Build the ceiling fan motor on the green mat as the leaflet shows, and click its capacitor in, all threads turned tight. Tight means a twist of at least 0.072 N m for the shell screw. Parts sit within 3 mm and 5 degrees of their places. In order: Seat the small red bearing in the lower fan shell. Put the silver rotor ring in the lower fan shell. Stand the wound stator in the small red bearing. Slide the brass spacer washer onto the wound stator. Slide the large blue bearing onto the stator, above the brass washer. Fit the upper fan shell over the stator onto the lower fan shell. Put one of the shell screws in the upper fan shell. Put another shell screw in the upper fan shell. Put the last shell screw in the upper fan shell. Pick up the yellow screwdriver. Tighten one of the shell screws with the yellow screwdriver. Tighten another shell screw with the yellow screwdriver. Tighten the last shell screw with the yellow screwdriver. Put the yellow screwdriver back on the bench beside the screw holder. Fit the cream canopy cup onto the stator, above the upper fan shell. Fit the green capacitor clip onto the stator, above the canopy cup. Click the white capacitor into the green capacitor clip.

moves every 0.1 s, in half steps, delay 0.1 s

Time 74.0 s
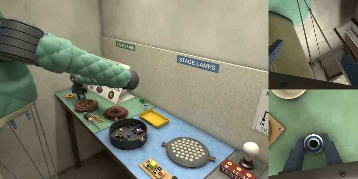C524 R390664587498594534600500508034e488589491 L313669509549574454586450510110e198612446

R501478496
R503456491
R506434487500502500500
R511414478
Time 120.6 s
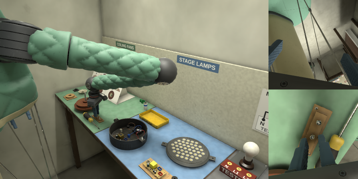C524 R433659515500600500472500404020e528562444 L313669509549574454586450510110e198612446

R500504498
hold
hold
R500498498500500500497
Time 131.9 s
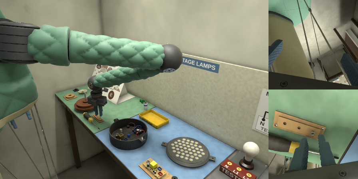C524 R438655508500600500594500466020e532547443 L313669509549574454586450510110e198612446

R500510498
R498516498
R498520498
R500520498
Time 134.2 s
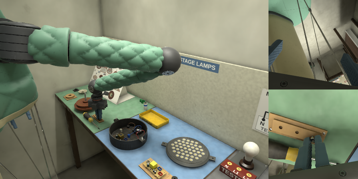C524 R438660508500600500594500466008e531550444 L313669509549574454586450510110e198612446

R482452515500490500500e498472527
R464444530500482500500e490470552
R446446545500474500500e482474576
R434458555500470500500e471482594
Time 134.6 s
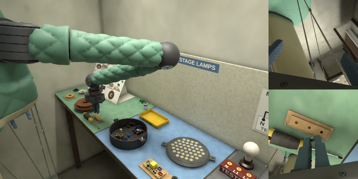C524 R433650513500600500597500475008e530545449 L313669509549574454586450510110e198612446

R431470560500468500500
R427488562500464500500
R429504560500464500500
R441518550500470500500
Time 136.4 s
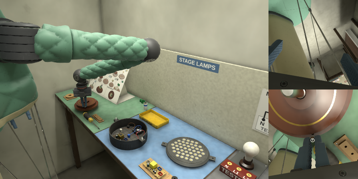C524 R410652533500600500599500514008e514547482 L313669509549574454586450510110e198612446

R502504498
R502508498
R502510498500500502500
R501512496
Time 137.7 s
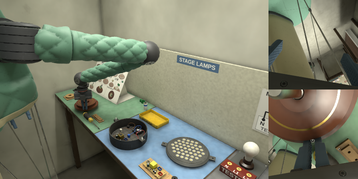C524 R410657533499600500599501514008e513550482 L313669509549574454586450510110e198612446

hold
R500492498
R500482498
R502466498500500500504
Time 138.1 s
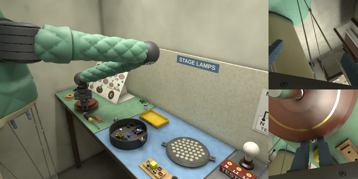C524 R410657533499600500599501514016e513550482 L313669510549574454586450510110e198612446

R502452498
R499450496e507464503
R500462498e505472503
R500478498
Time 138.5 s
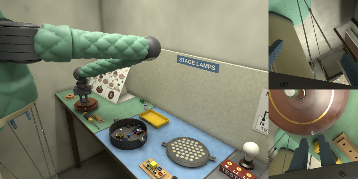C524 R410648533499600500599501514020e515545482 L313669509549574454586450510110e198612446

R500488498
hold
hold
hold
hold
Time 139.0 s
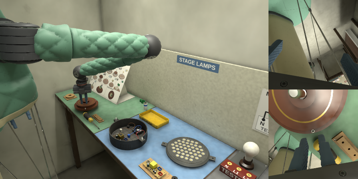C524 R410646533499600499599501514020e515543482 L313669509549574454586450510110e198612446

hold
R501498496
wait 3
R501500496502508500520
R503500491502520500500
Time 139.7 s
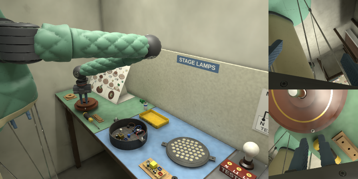C524 R410646533499600499599501514020e515543482 L313669509549574454586450510110e198612446

R504500487504536499500
R506500485506552499500
R507502483506562497500
R507502483508566497500
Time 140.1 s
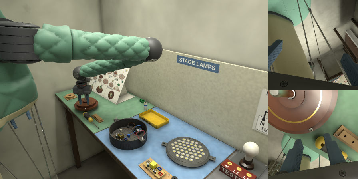C524 R411647531500600502599500489040e517547478 L313669510549574454586450510110e198612446

R505504481508568497500
R507502481508566497500
R507502481506568497500
R507502481505566495500
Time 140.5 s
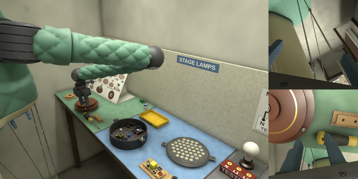C524 R412648528504600506583500444040e518555472 L313669509549574454586450510110e198612446

R507502481503566493500e498532488
R507502479503566493500e494532491
R509502480503568493500e494534489
R509504478503568493500
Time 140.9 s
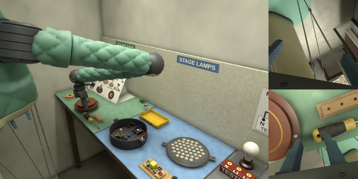C524 R414648524511599505547500412040e518562469 L313669509549574454586450510110e198612446

R509502478503568493500
R506502477501568494500
R506502477499568492500
R506502477497566492500
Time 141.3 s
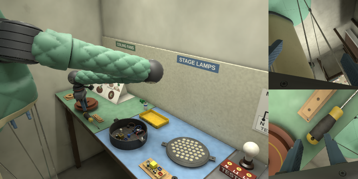C524 R415649520517599500499500400040e516570466 L313669509549574454586450510110e198612446

R506502477497566494500e494528485
R506502475497566494500
R504502477497564492500
R503502479497558494500
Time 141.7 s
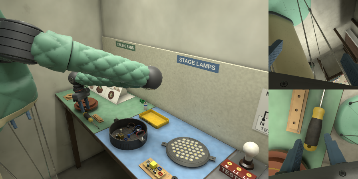C524 R417650515519598489452499412040e515577462 L313669510549574454586450510110e198612446

R502500486499544496500
R502500488499528496500
R501498494500512498500
R501498496500504500500
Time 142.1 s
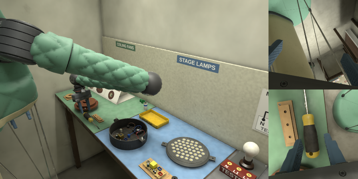C524 R417651512517597481426500433040e514582458 L313669509549574454586450510110e198612446

hold
hold
R498502502498500498500
R497508507495502497500
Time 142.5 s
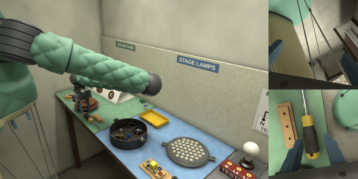C524 R417651512517597481425500434040e514582458 L313669510549574454586450510110e198612446

R496516511491504493500e481504535
R494524515488506490500e478494552
R496530515490506489500e481484556
R497532509493504493500e484494537
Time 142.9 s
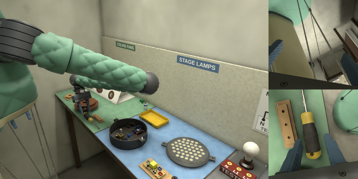C524 R416654515521594474423500436040e511583465 L313669509549574454586450510110e198612446

R498532502e489504518
R500532498
R501526496
R502518498
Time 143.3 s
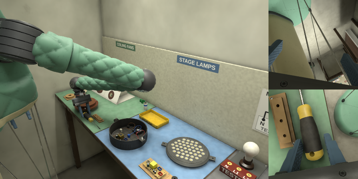C524 R416661516523593471422500438040e508583469 L313669510549574454586450510110e198612446

hold
R500500498
R500498498500500500497
hold
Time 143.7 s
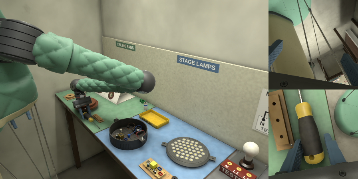C524 R416664516523593471422500438040e508584469 L313669509549574454586450510110e198612446

hold
hold
R502496498500500500497
hold
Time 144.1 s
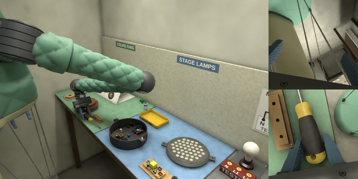C524 R416664516524593471422500438037e508584469 L313669510549574454586450510110e198612446

R500498498500500500497
hold
hold
hold
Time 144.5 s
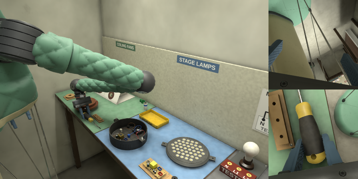C524 R416664516524593470422500438034e507584469 L313669509549574454586450510110e198612446

R502490500502500502500
R500478502505498505500
R491458506512496512500
R479442505517492519500
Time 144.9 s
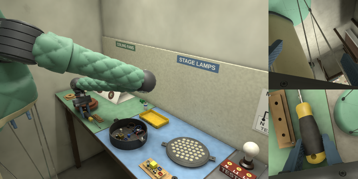C524 R415661517521594473422500437034e508583469 L313669510549574454586450510110e198612446

R468424505527486528500
R464416506534484535500
R468414501539482540500e543470430
R471414497539480542500e549470413
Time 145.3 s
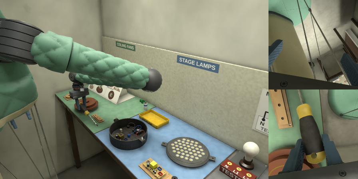C524 R409646519502600494429497429034e515578461 L313669509549574454586450510110e198612446

R478420491540480544500e546474397
R486426490540480544500e546476381
R496434488538480547500e542474370
R504444489534480549500e535470367
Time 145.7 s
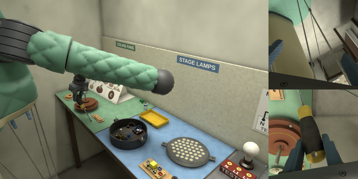C524 R405629517470593520442498419033e525573441 L313669509549574454586450510110e198612446

R515456490531480552500
R521464493527480552500
R526474496524482549500
R526482500521486543497
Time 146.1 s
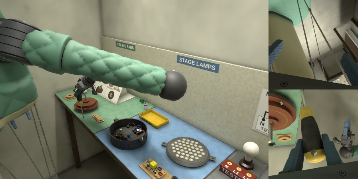C524 R407621516435570530455497411033e531566415 L313669509549574454586450510110e198612446

R527490502519488540500
R527496502519486540500
R526500500518486538500
R524506500518488534500
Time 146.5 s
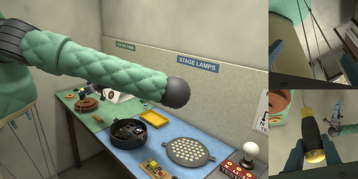C524 R413619516416545530465497406032e531567401 L313669509549574454586450510110e198612446

R518512501515490528500
R510514500509494519500
R504512499
R504510497499500492500
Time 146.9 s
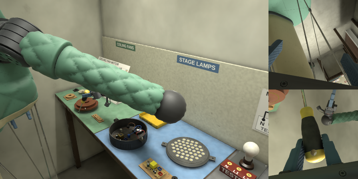C524 R417622517408527528471500404032e526577394 L313669509549574454586450510110e198612446

R511508494494500477500
R519508493491500467500e526444520
R523508492488500463500
R523506490488498463500
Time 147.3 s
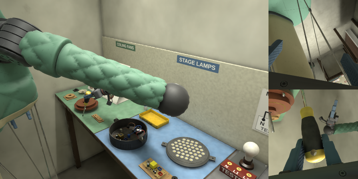C524 R421625516414543526471500404032e529571396 L313669509549574454586450510110e198612446

R521506491490498465500
R521508491490500463500
R523510490488500463500
R523510490488500463500
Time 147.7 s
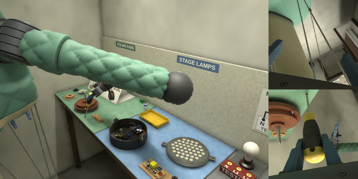C524 R425627514428566522471500404032e532562400 L313669509549574454586450510110e198612446

R523510492488500463500e507478533
R521510493490500463500e506480538
R521510493490500463500
R515508494492500473500
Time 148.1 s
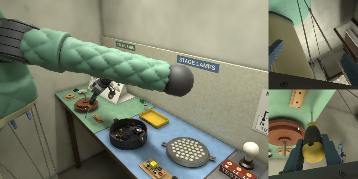C524 R431629512448584516472500404032e534557405 L313669509549574454586450510110e198612446

R506504497496500486500
R500500498
hold
R497498496500500500490
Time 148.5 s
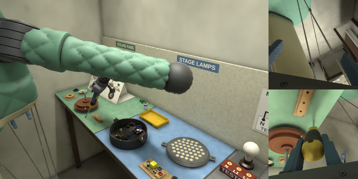C524 R432630512455588514471500404032e534556409 L313669509549574454586450510110e198612446

R498492498500500500490
R498484498500500500490
R498466500500498500500
R496448501500496500500
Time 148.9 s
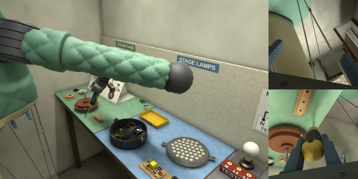C524 R432628512455588514471500404031e534556409 L313669509549574454586450510110e198612446

R492436503501488496500
R485432508502476489500
R473442521503458483500e501480585
R464458530504440477500e495482620
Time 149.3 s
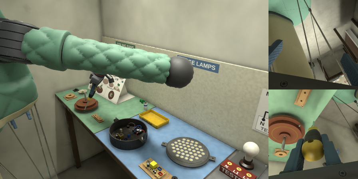C524 R430616513458591509484503401031e535552413 L313669509549574454586450510110e198612446

R456476540505424471500e482486653
R448488545508410464500e469484673
R445492549512402464500
R444486554516400463500
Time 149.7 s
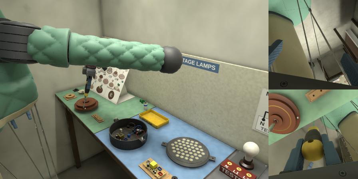C524 R421612522479598495542505409031e532548442 L313669510549574454586450510110e198612446

R447484549519410469500
R454486544521420476500
R472492529514446486500
R490502512507474495500
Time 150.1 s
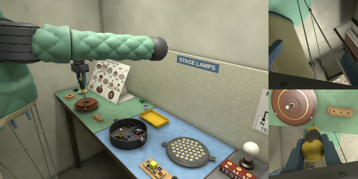C524 R411610533501600502588500452031e522543471 L313669510549574454586450510110e198612446

R500506500
hold
hold
hold
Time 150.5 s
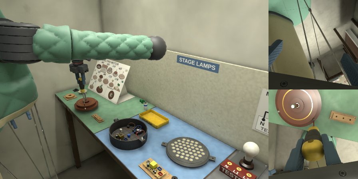C524 R410611534502600504590500457031e520543474 L313669509549574454586450510110e198612446

hold
hold
hold
hold
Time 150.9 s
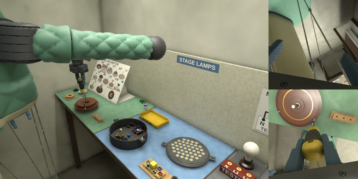C524 R410611534502600504590500457031e520543474 L313669510549574454586450510110e198612446

hold
hold
R499502496
R499506496e497498505
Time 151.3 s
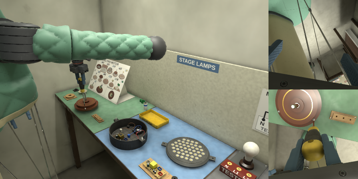C524 R410611534502600504590500457031e520543474 L313669509549574454586450510110e198612446

R502514498
R502518498502500500500
R499520496
R499516496500506500500
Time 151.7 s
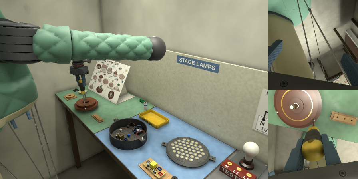C524 R410615534502600504590500457031e520544474 L313669510549574454586450510110e198612446

R502510498500544500500
R499502496500586500500
R499502496500606500500
R499502496500612502500
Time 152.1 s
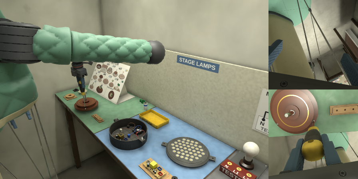C524 R410616534504600504566500425031e519548474 L313669509549574454586450510110e198612446

R501502496500612502500e493542493
R501502496500614502500
R502502498500612502500
R499502496500614502500e492540491
